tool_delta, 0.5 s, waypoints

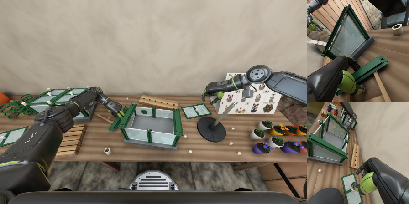R 296 415 370, -1 100 0, -85 -1 53, 15, tips 15 25 124, 15 67 126, 6 44 74, -10 40 66, -21 39 59. L -250 627 401, 12 99 -6, -91 13 38, 51, tips 15 -14 124, 24 -80 125, 6 -80 125, -10 -40 66, -21 -40 59. Base. Head 0 49. Camera 649, 0 75 66, 100 0 0

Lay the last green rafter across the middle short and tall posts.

R500500500500500500499t500501501i500500500m500500500l500500500 L500510500488499506499t500501500i500500500m500500500r500500500l500500499 B500500500
